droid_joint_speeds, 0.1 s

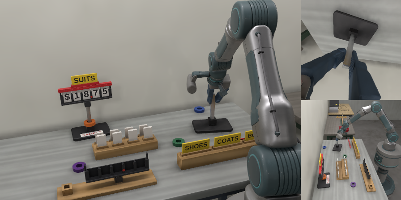R joints 27 33 97 -2 21 4, 643 -313 138, 42 -23 -88, 48 88 0, 15. Torso joints 124. Base. Camera -397 604 747, 79 -46 -40, -52 -86 -4

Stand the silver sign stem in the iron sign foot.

[-0.01, 0.04, 0.01, -0.01, -0.04, 0.02, 1.00, 0.000, 0.000, 0.000, 0.00]
